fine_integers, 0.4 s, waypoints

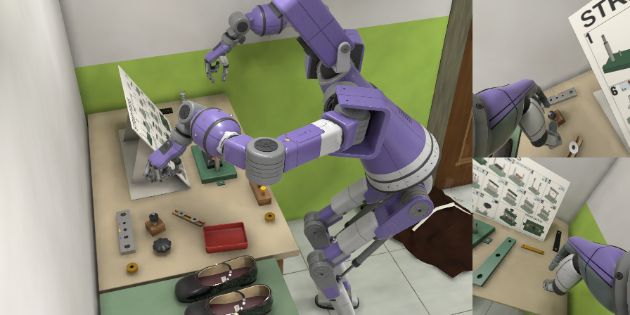R 476 -388 140, -8 11 -99, 99 12 -6, 11, tips 15 28 124, 15 66 125, 7 43 74, -10 40 66. L 603 219 141, 0 0 -100, -87 -50 0, 20, tips 17 -22 106, 17 -71 107, 6 -43 74, -10 -40 66. Base. Camera 335 1490 1155, 4 -80 -59, -100 -2 -3
47625,-38834,14019,-19990,-22472,-477,1090,1461,2847,12402,1499,6561,12529,655,4312,7364,-990,4008,6591,60299,21859,14111,27198,-15676,20,1953,1694,-2245,10625,1685,-7059,10723,648,-4336,7391,-996,-4031,6609,0,0,0

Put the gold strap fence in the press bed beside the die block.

48379,-30094,18137,-19029,-24949,29,1094,1452,2847,12428,1480,6540,12526,648,4323,7387,-994,4033,6578,60313,21866,14169,27203,-15680,26,1954,1689,-2247,10625,1677,-7105,10724,650,-4337,7401,-998,-4063,6610,-1,2,-2
